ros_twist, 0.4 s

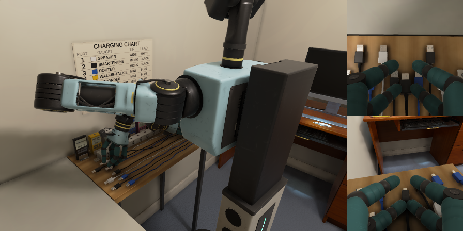R 413 -175 27, -6 -91 -41, -100 7 0, 13, tips 19 -14 131, 19 15 131, -19 9 129, -19 -6 128. L 343 282 52, -6 42 -91, 99 14 0, 17, tips 19 17 131, 19 -16 131, -19 -12 130, -19 15 131. Base. Camera -322 557 579, 68 -60 -42, -65 -76 5

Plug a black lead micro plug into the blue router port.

right_twist: {linear: {x: -0.001, y: -0.001, z: 0.030}, angular: {x: 0.00, y: 0.00, z: 0.00}}
right_gripper: {position: 0.013}
right_thumb: {thumb_x: 0.000, thumb_y: 0.000, thumb_z: 0.000}
right_index: {index_x: 0.000, index_y: 0.000, index_z: 0.000}
right_middle: {middle_x: 0.003, middle_y: -0.015, middle_z: -0.008}
right_ring: {ring_x: 0.003, ring_y: 0.012, ring_z: -0.006}
left_twist: {linear: {x: 0.000, y: 0.000, z: 0.000}, angular: {x: 0.00, y: 0.00, z: 0.00}}
left_gripper: {position: 0.017}
left_thumb: {thumb_x: 0.000, thumb_y: 0.000, thumb_z: 0.000}
left_index: {index_x: 0.000, index_y: 0.000, index_z: 0.000}
left_middle: {middle_x: 0.000, middle_y: 0.000, middle_z: 0.000}
left_ring: {ring_x: 0.000, ring_y: 0.000, ring_z: 0.000}
cmd_vel: {linear: {x: 0.000, y: 0.000}, angular: {z: 0.000}}
